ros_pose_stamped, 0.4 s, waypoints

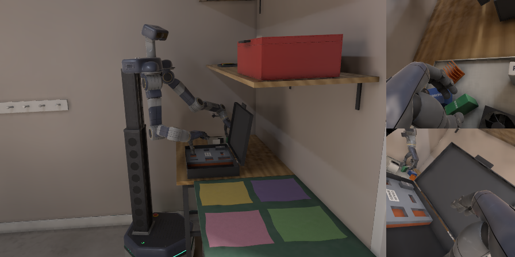R 354 -301 203, 29 44 -85, 47 71 53, 96, tips 15 -12 123, 21 106 124, 4 106 125, -13 107 122, -28 104 102. L 523 397 56, -1 -1 -100, -72 69 0, 30, tips 15 -24 124, 23 -70 125, 6 -70 126, -10 -40 66, -21 -39 60. Base. Camera 544 -1938 721, -13 96 -25, 99 12 -4
right_pose: {position: {x: 0.3545, y: -0.3008, z: 0.2027}, orientation: {x: 0.279, y: 0.920, z: 0.264, w: 0.080}}
right_gripper: {position: 0.0960}
right_thumb: {thumb_x: 0.0149, thumb_y: -0.0120, thumb_z: 0.1231}
right_index: {index_x: 0.0211, index_y: 0.1057, index_z: 0.1242}
right_middle: {middle_x: 0.0040, middle_y: 0.1063, middle_z: 0.1253}
right_ring: {ring_x: -0.0125, ring_y: 0.1067, ring_z: 0.1216}
right_little: {little_x: -0.0281, little_y: 0.1044, little_z: 0.1022}
left_pose: {position: {x: 0.5228, y: 0.3971, z: 0.0562}, orientation: {x: 0.392, y: -0.920, z: 0.002, w: 0.005}}
left_gripper: {position: 0.0305}
left_thumb: {thumb_x: 0.0152, thumb_y: -0.0242, thumb_z: 0.1245}
left_index: {index_x: 0.0234, index_y: -0.0697, index_z: 0.1250}
left_middle: {middle_x: 0.0065, middle_y: -0.0697, middle_z: 0.1255}
left_ring: {ring_x: -0.0103, ring_y: -0.0403, ring_z: 0.0665}
left_little: {little_x: -0.0214, little_y: -0.0391, little_z: 0.0599}
base: {forward: 0.0000, left: 0.0000, turn_left: 0.000}

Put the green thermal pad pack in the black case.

right_pose: {position: {x: 0.3544, y: -0.3015, z: 0.2026}, orientation: {x: 0.279, y: 0.920, z: 0.264, w: 0.080}}
left_pose: {position: {x: 0.5222, y: 0.3959, z: 0.0425}, orientation: {x: 0.396, y: -0.918, z: 0.000, w: 0.002}}
left_thumb: {thumb_x: 0.0153, thumb_y: -0.0243, thumb_z: 0.1242}
left_index: {index_x: 0.0234, index_y: -0.0697, index_z: 0.1249}
left_middle: {middle_x: 0.0064, middle_y: -0.0697, middle_z: 0.1248}
left_ring: {ring_x: -0.0104, ring_y: -0.0403, ring_z: 0.0666}
left_little: {little_x: -0.0210, little_y: -0.0390, little_z: 0.0601}
base: {forward: -0.0001, left: -0.0005, turn_left: 0.000}
